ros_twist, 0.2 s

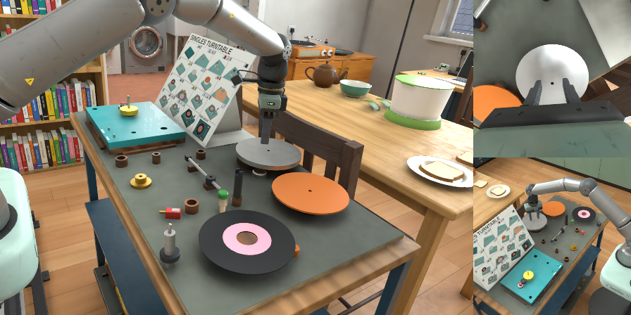R 700 67 894, 0 0 -100, 53 85 0, 42. Base. Camera 155 -609 1249, 51 74 -44, 85 -53 8

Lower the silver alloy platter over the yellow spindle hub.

twist: {linear: {x: 0.000, y: -0.001, z: -0.071}, angular: {x: 0.00, y: 0.00, z: 0.00}}
gripper: {position: 0.042}
cmd_vel: {linear: {x: 0.000, y: 0.000}, angular: {z: 0.00}}
